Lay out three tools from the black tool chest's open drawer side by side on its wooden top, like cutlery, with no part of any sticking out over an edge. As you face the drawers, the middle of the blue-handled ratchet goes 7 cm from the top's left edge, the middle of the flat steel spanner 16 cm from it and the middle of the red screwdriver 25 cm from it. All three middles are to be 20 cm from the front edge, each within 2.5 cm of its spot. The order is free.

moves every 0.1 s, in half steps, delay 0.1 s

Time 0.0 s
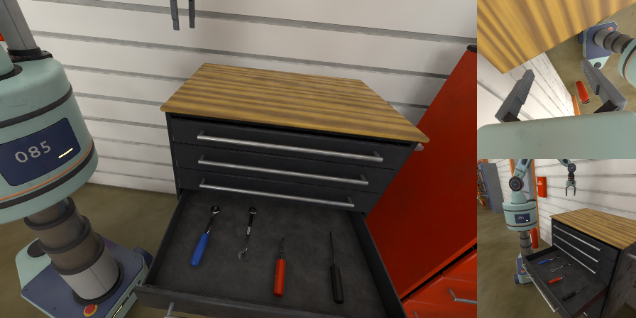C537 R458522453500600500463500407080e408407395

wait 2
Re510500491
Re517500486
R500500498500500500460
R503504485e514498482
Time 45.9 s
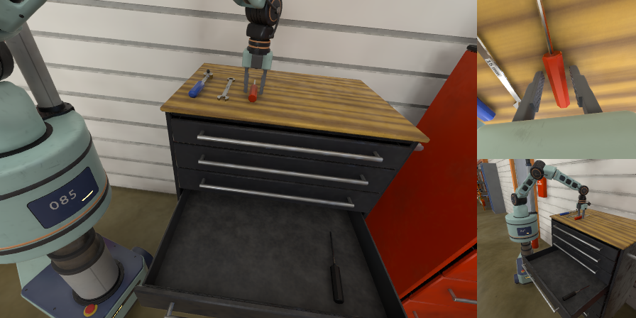C537 R518563423500600500599500489049e455467362

R489408472
R480402451
R470412427
R464428410
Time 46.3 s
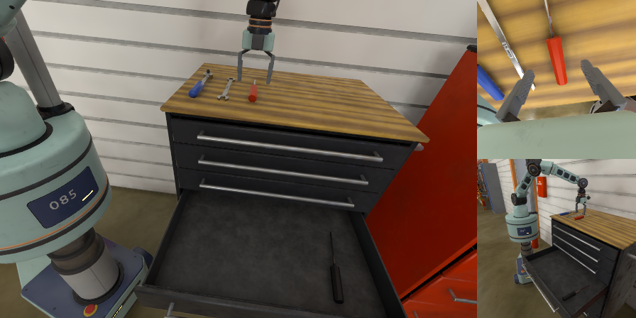C537 R516549419501600500599499489079e450460358

R461446404
R462456410
R470468427
R477476446
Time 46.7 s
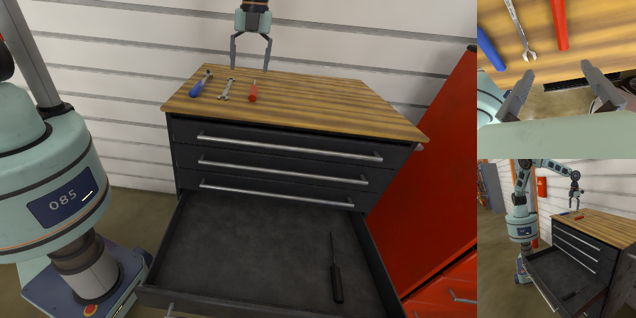C537 R510538404501600500599499489079e439449348

R487488470
R493494487
hold
hold
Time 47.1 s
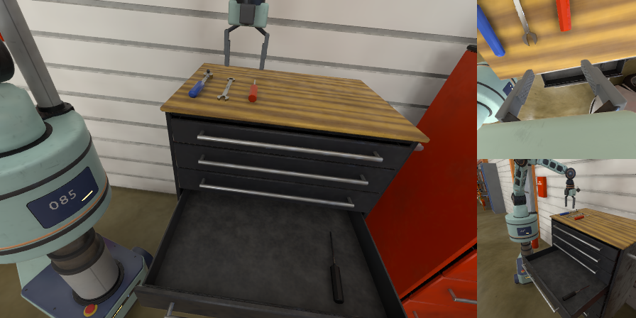C537 R507535397501600500599499489079e434445344

hold
hold
hold
hold
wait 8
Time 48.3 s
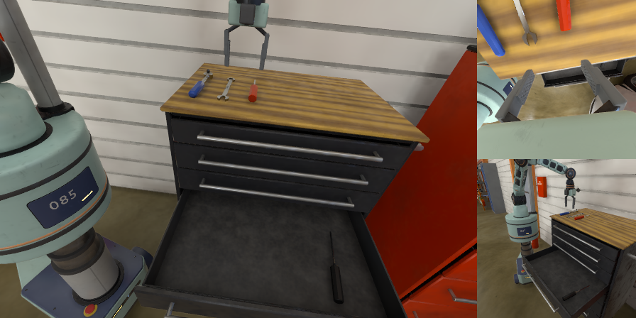C537 R507535397501600500599499489079e434445344

hold
hold
hold
hold
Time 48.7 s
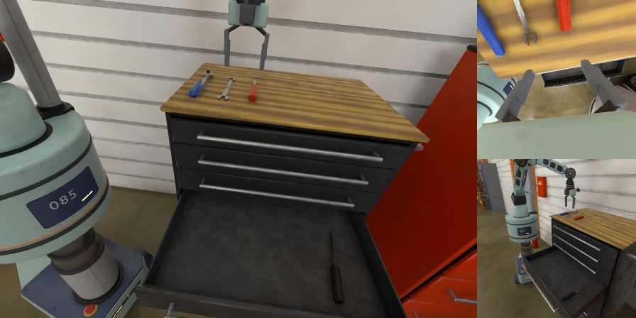C537 R507535397501600500599499489079e434445344

done
